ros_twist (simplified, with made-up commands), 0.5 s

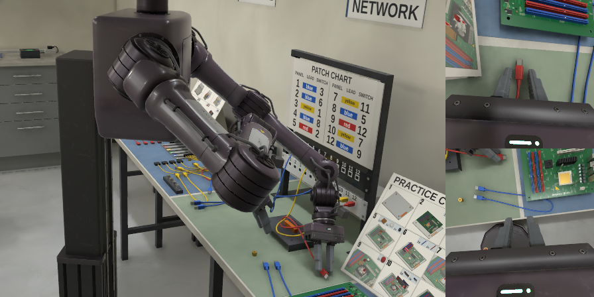R 342 -42 225, 38 18 -91, 42 -91 0, 23. L 529 123 23, 1 -60 -80, -90 -35 25, 26. Base. Camera 277 -1217 805, -4 95 -31, 100 5 4

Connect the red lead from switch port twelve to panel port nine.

right_twist: {linear: {x: 0.000, y: -0.001, z: 0.000}, angular: {x: 0.00, y: 0.00, z: 0.00}}
right_gripper: {position: 0.023}
left_twist: {linear: {x: -0.013, y: -0.003, z: 0.021}, angular: {x: 0.00, y: 0.00, z: 0.00}}
left_gripper: {position: 0.000}
cmd_vel: {linear: {x: 0.000, y: 0.000}, angular: {z: 0.000}}
